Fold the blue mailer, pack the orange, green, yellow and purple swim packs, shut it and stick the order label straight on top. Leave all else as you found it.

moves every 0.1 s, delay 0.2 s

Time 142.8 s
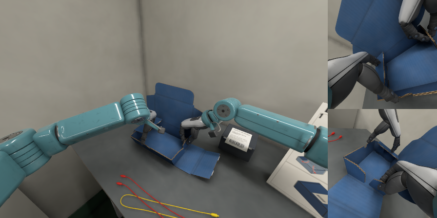C531 R528602351492600495423497564000t513543623i518555625m505555624e596554285 L487593359484598512474508404096t516511623i517388621m501387623e420563304 E508531

Li508525508m506523504
R501505504 Li507525507m504521502
hold
Li502516503m501506500
Lm500502500
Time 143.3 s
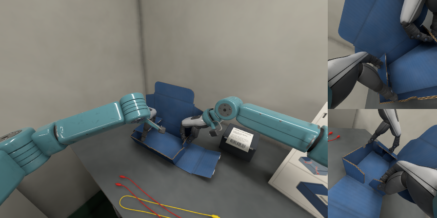C531 R528601350491599495424496565000t513543623i519554625m505555625e597553283 L487591359484597517475513404091t516509624i524400626m507406626e420562303 E508531

Li501514502m500499500
Li501513502m500497500
Li500513503m499495500
Lm499494500
L499510499i500513503m498494500
L498509497496499501500i500513503m498494500
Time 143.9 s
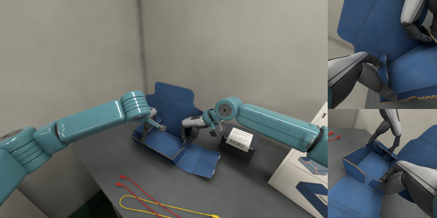C531 R528601350491599495424496565000t513543623i519555625m505555625e597554283 L487591359484598515475511404091t516508624i524399626m507406626e421562303 E508531

L498509493496496501500i500512502
L497508491496495501500i500511502m499498499
L497508491496495501500i500510502
L497509492496494501500i500510502
L498508491496494502500i499509502
